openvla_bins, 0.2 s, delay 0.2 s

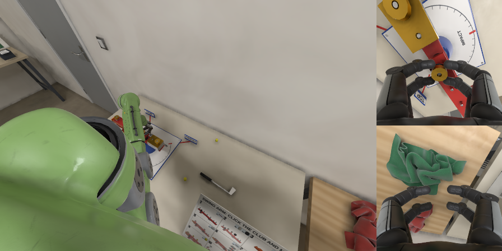R 654 584 377, 0 61 79, -98 -17 13, 28, tips 18 -22 130, 18 22 130, -18 22 130, -18 -22 130. L -271 47 828, 0 61 79, -88 37 -29, 14, tips 18 15 131, 18 -15 131, -18 -15 130, -18 15 131. Base. Camera 850, 0 -61 -79

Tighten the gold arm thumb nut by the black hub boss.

128 128 128 128 128 128 57 128 128 128 128 128 128 128 128 128 128 128 128 128 128 127 127 80 66 28 128 128 128 128 128 128 128 128 128 128 128 128 128 128 128
